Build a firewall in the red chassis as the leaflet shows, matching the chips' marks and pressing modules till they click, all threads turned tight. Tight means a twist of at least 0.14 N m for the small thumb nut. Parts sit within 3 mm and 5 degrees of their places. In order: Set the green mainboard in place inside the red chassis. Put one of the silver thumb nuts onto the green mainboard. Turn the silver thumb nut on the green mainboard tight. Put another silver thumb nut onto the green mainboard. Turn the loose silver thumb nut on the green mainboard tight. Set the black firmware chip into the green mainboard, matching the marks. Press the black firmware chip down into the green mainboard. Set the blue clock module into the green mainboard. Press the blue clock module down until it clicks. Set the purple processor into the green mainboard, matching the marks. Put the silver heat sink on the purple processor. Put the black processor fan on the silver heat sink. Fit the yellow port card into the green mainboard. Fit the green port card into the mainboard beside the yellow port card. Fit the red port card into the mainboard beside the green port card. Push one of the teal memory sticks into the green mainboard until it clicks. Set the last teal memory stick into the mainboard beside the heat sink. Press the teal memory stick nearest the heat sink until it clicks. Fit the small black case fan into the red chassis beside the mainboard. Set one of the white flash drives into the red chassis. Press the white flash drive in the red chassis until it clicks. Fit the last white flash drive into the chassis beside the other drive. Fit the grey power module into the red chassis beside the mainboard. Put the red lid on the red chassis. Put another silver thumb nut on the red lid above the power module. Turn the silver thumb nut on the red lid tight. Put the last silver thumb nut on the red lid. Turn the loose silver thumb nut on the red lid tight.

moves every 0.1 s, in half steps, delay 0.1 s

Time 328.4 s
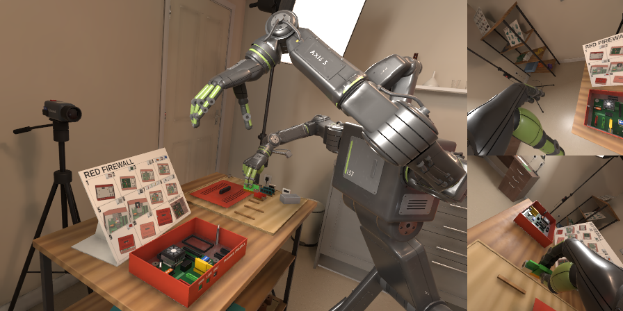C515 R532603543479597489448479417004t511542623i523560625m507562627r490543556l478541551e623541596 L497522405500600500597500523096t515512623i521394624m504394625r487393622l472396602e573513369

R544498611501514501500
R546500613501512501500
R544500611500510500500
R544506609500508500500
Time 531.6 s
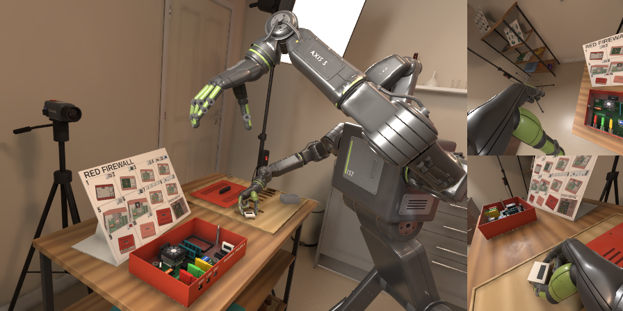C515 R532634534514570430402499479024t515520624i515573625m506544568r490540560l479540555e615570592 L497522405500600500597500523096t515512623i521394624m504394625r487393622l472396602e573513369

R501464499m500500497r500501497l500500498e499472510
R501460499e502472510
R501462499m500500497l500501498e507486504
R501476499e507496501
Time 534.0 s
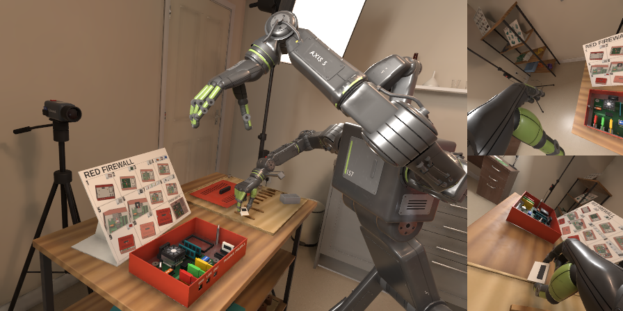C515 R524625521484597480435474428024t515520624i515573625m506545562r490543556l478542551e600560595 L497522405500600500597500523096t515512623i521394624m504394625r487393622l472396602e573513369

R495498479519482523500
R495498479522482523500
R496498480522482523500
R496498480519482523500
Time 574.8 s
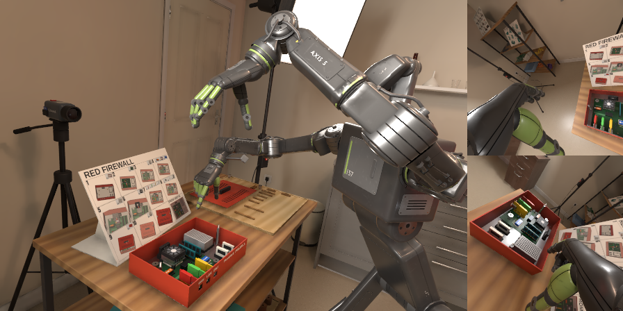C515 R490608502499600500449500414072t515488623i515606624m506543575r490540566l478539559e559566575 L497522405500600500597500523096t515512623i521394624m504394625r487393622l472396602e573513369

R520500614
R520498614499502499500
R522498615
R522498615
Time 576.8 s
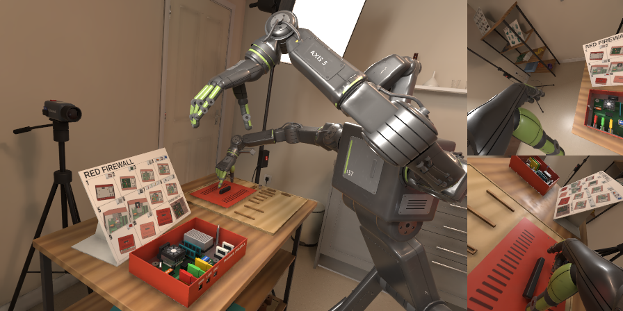C515 R504624591500600499448499415072t515488623i515606624m506543575r490540566l478539559e581553592 L497522404500600500597500523096t515512623i521394624m504394625r487393622l472396602e573513369

hold
hold
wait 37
R503512497
R504526496501498501500
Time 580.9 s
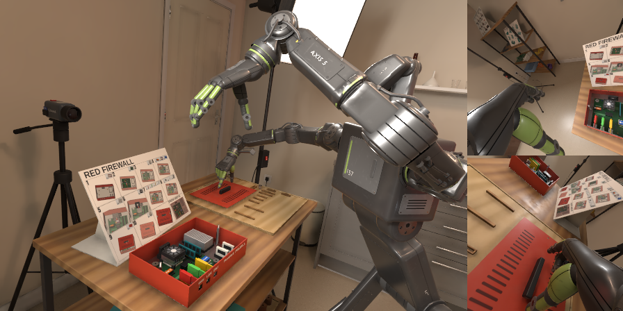C515 R504626591500600499448499415072t515488623i515606624m506543575r490540566l478539559e581553591 L497522404500600500597500523096t515512623i521394624m504394625r487393622l472396602e573513369

R504532498
R503526500
R503516497
hold
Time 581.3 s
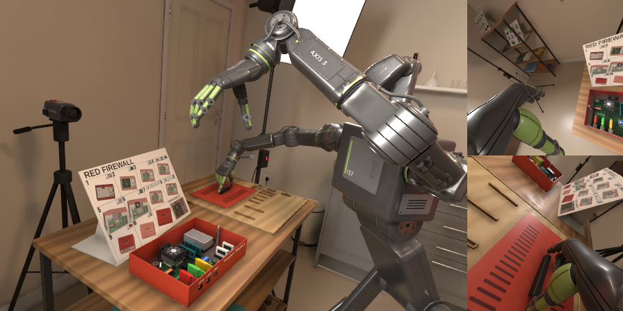C515 R504632591499600500449499414072t515488623i515606624m506543575r490540566l478539559e580557590 L497522405500600500597500523096t515512623i521394624m504394625r487393622l472396602e573513369

hold
hold
hold
hold
R503496497
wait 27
Rt500510502i500490502
hold
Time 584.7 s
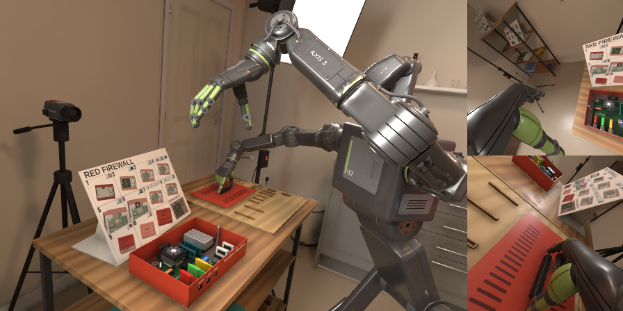C515 R504632590499600500449499414072t515488623i515606624m506543575r490540566l478539559e580557590 L497522404500600500597500523096t515512623i521394624m504394625r487393622l472396602e573513369

Ri500491501
Rt500501500i500499500
Rt500509502i500491502m500500498r500500499l501500499
Rt500518502i500482502m500500497r500500497l501500497
Rt500524502i501476502m500500497
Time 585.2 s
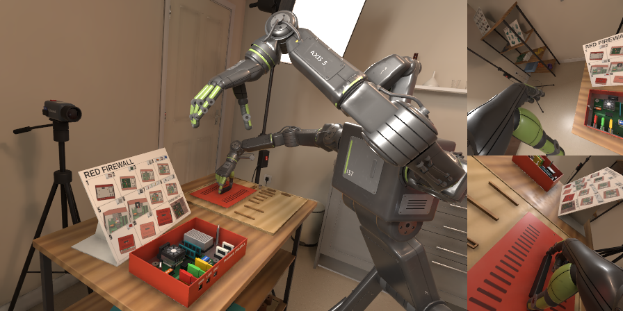C515 R504632591499600500449499414060t515495625i515597625m506543574r490540565l479539559e580557590 L497522405500600500597500523096t515512623i521394624m504394625r487393622l472396602e573513369

Rm500500497r500500497
R501494499t500523501i501477501m500500497r500500497l500500498
R503492497m500500497l500500498
R503488497m500500497r500500497l500501498
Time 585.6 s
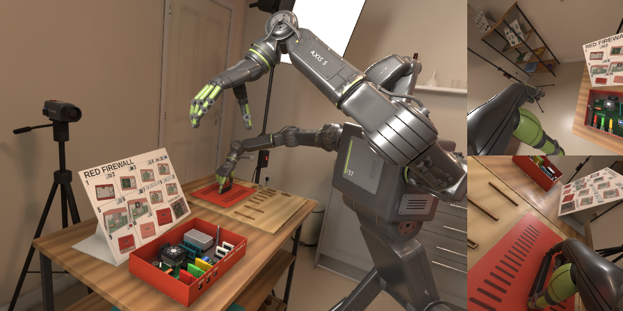C515 R504632591499600500449499414058t515497625i515596626m506544570r491540561l479540556e580557591 L497522405500600500597500523096t515512623i521394624m504394625r487393622l472396602e573513369

R501480499m500500497r500500497l501501498
R503472500
R504468498m500500497r500501498l500501498
R503464497
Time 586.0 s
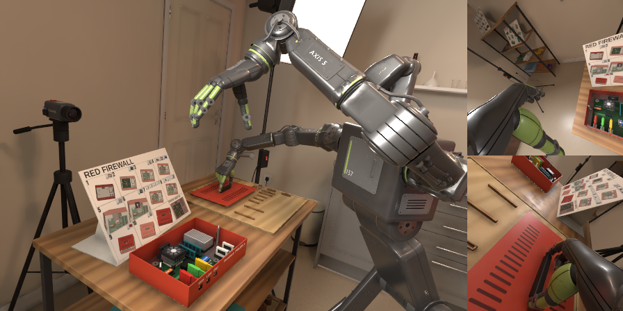C515 R504628591499600500449499414059t515496625i515596626m506544567r491540558l479541553e581554591 L497522405500600500597500523096t515512623i521394624m504394625r487393622l472396602e573513369

R503464497
R501470499m500501498r499501499l500501498
hold
hold
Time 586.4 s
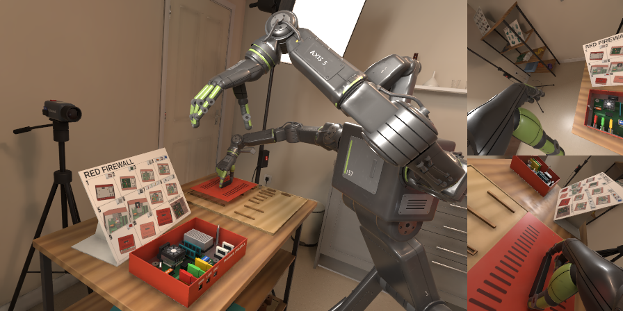C515 R504623590499600500449499414059t515496625i515596626m506544564r490541557l478542551e582551592 L497522404500600500597500523096t515512623i521394624m504394625r487393622l472396602e573513369

R504494498t501523501m500501499r500501499
hold
hold
R503470497
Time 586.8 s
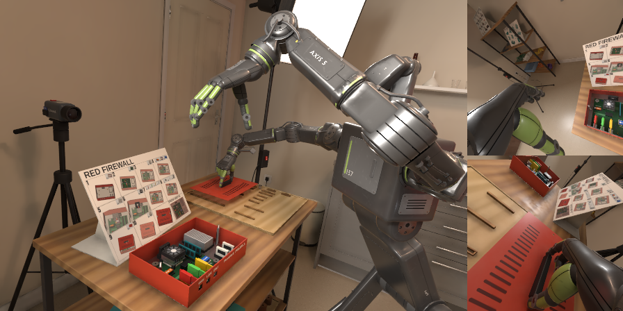C515 R504623590499600500449499414059t515496624i515596626m506545563r490542556l478542551e582551592 L497522405500600500597500523096t515512623i521394624m504394625r487393622l472396602e573513369

R504444493
R503422479
R505412462500502500500
R506410440
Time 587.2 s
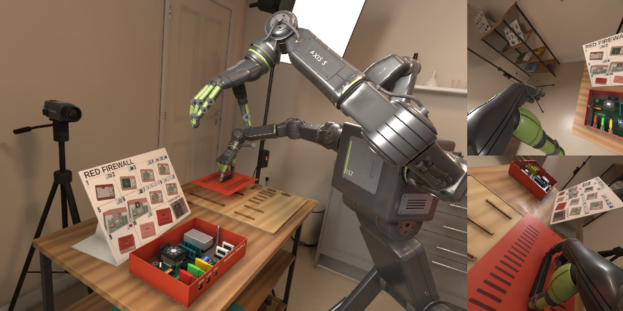C515 R505611588499600500448499414059t515496624i515596626m506545563r490542556l478542550e586542594 L497522405500600500597500523096t515512623i521394624m504394625r487393622l472396602e573513369

R508420418499502501500
R508442399e516474504
R508462388e509498502
R505478382e493512499
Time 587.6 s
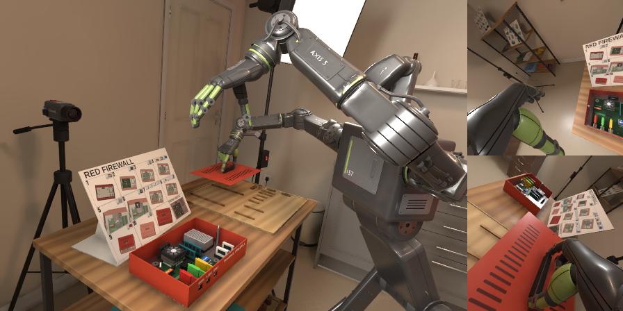C515 R506597569499600500447499415059t515496624i515596626m506545563r490542556l478542550e590535595 L497522404500600500597500523096t515512623i521394624m504394625r487393622l472396602e573514369

R505490379500498500500
R502496380500496500500
R499496380499496501500
R498494381499494501500
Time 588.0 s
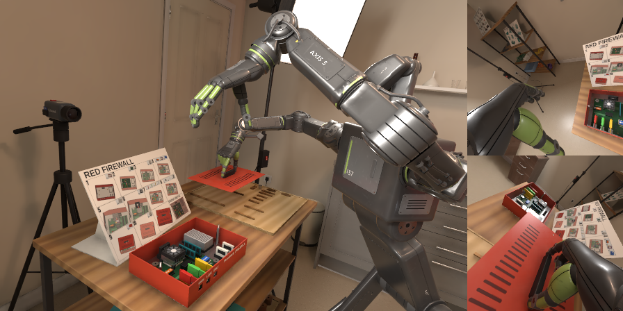C515 R506596543499600500449500414059t515496624i515596626m506545563r490542556l478542550e584544593 L497522404500600500597500523096t515512623i521394624m504394625r487393622l472396602e573513369

R495494381499494501500
R491494380499494501500
R488494380499494501500
R484494382500496500500
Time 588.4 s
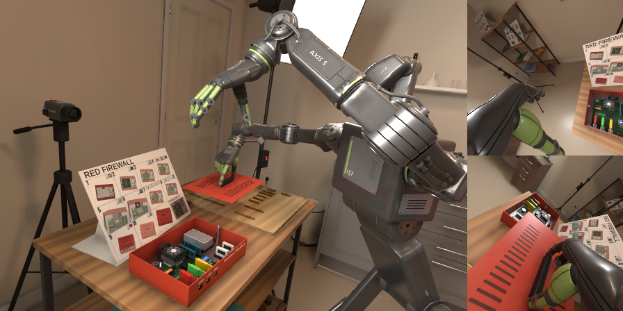C515 R504596518499600500453499412059t515496624i515596626m506545563r490542556l478542550e570560585 L497522405500600500597500523096t515512623i521394624m504394625r487393622l472396602e573513369

R481494382500496500500
R478494382
R477496384
R472496385e433518411
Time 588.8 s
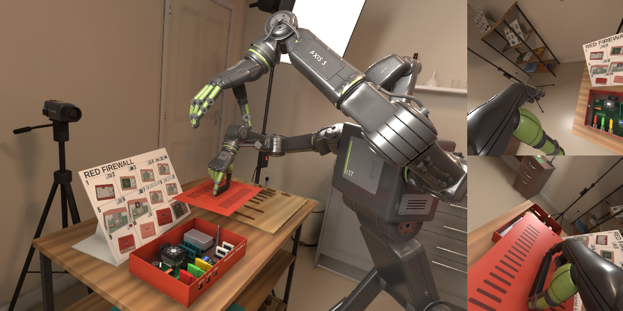C515 R499596492499600500455500411059t515496624i515596626m506545563r490542556l478542550e553570567 L497522404500600500597500523096t515512623i521394624m504394625r487393622l472396602e573513369

R470496385499502501500
R468498387500504503500
R467504388500506503500
R466518395499508501500
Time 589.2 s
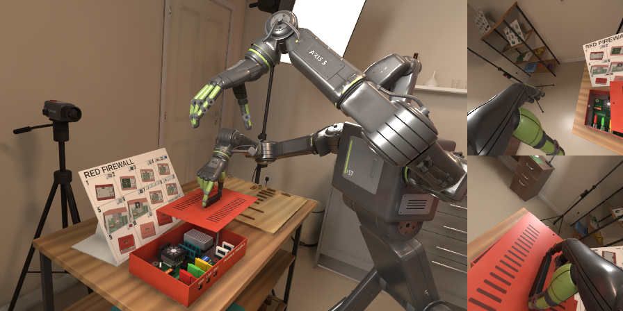C515 R491596467499600501453500411059t515496624i515596626m506545563r490542556l478542550e541572546 L497522404500600500597500523096t515512623i521394624m504394625r487393622l472396602e573513369

R468534405499508501500
R474548425500506503500
R482552446500504503500
R490552469499504501500
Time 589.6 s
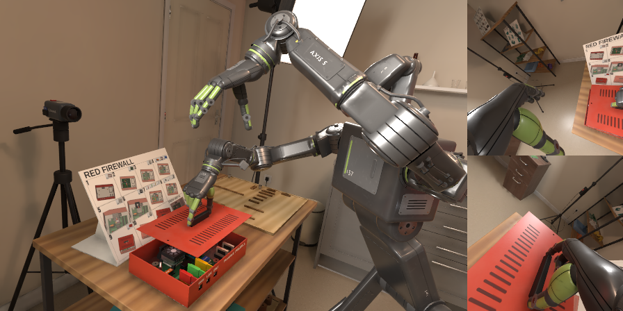C515 R485605448499600501449500414059t515496624i515596626m506545563r490542556l478542550e537575529 L497522404500600500597500523096t515512623i521394624m504394625r487393622l472396602e573513369

R497544486
R500526497
R501506501
hold
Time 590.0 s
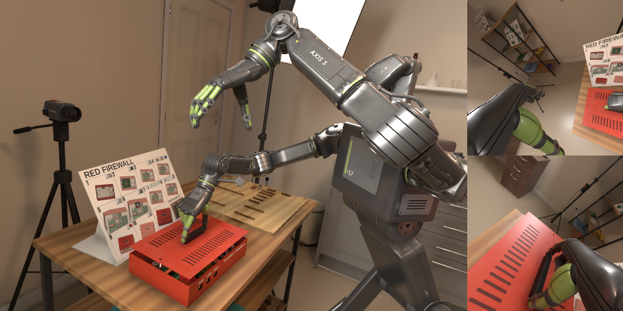C515 R483613445499600500448500415059t515496624i515596626m506545563r490542556l478542550e538578527 L497522404500600500597500523096t515512623i521394624m504394625r487393622l472396602e573513369

hold
hold
hold
R502496504
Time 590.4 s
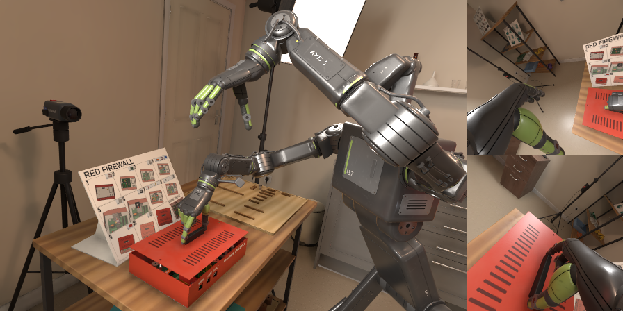C515 R483613445499600500448500415059t515496624i515596626m506545563r490542556l478542550e538578527 L497522404500600500597500523096t515512623i521394624m504394625r487393622l472396602e573513369

hold
hold
hold
R503498500501500501500
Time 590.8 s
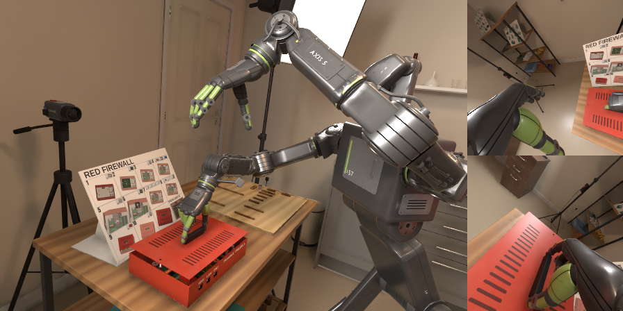C515 R483613445499600500448499415059t515496624i515596626m506545563r490542556l478542550e539578528 L497522404500600500597500523096t515512623i521394624m504394625r487393622l472396602e573513369

R504500501
R504500501501500501500
R501500501
hold
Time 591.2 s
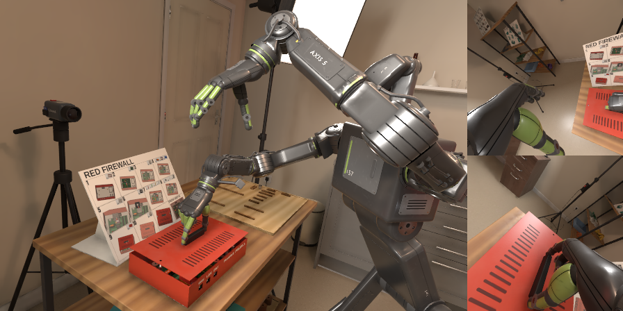C515 R483614446498600501448500415059t515496624i515596626m506545563r490542556l478542550e539578528 L497522404500600500597500523096t515512623i521394624m504394625r487393622l472396602e573513369

hold
hold
hold
R504494501
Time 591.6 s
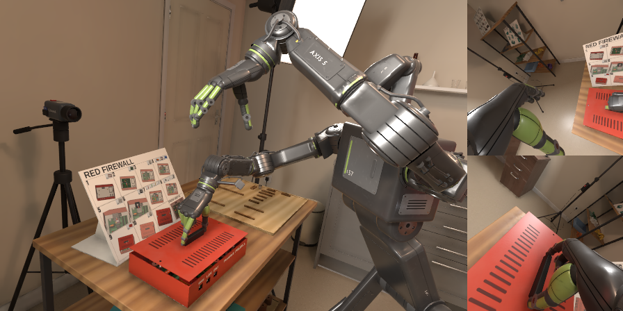C515 R483615446498600501448500415059t515496624i515596626m506545563r490542556l478542550e539578528 L497522404500600500597500523096t515512623i521394624m504394625r487393622l472396602e573513369

R504498501497500500500
R503500503
R501504501500500500500
R501506501
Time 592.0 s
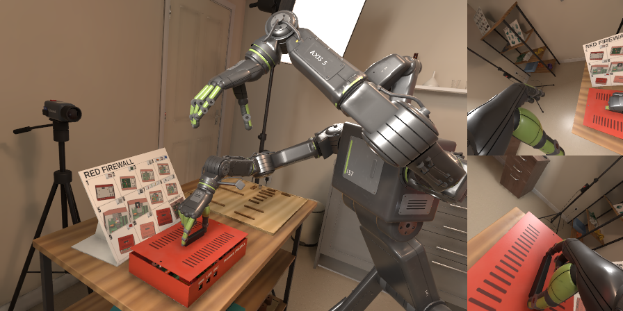C515 R483616446498600500448499415059t515496624i515596626m506545563r490542556l478542550e539579528 L497522404500600500597500523096t515512623i521394624m504394625r487393622l472396602e573513369

R503506500
R503506500
R503506500
R503506500
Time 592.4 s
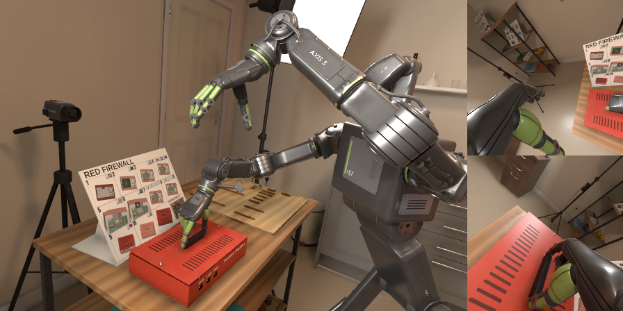C515 R483618446498600501448500415059t515496624i515596626m506545563r490542556l478542550e540580528 L497522404500600500597500523096t515512623i521394624m504394625r487393622l472396602e573513369

R503502500
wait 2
R503500500t501512502i500489502
Rt500499500i500499500
Rt500498500i500502500
Rt500496500i500504500
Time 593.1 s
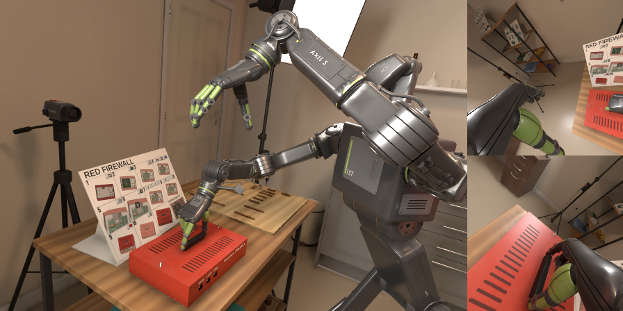C515 R483619445498600500448499415063t515494624i515598625m506545563r490542556l478542550e540580528 L498522404500600500597500523096t515512623i521394624m504394625r487393622l472396602e573513369

Rt500496500i500505500m500499503r500499502l500499501
R503498503i500504499m500499506r500497503l501498505
Rr500499506l500498504
Rm500500506r500499504l500498506
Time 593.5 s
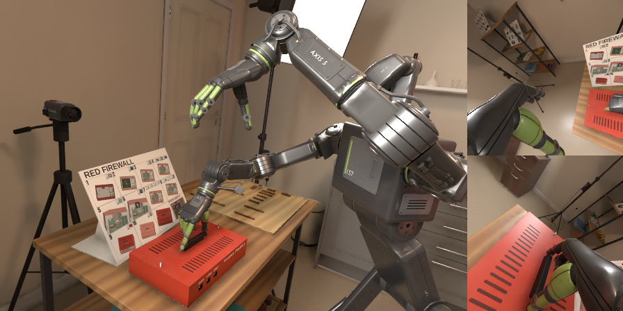C515 R483619445498600500448499415068t515490624i515602625m506544568r490540559l479540554e540580528 L497522404500600500597500523096t515512623i521394624m504394625r487393622l472396602e573513369

R501494501m500500505r500500503l500499504
R501484501m500499505r500500502l501499504
R501474501t500501500r500500502
R501466501i500503499r500500502
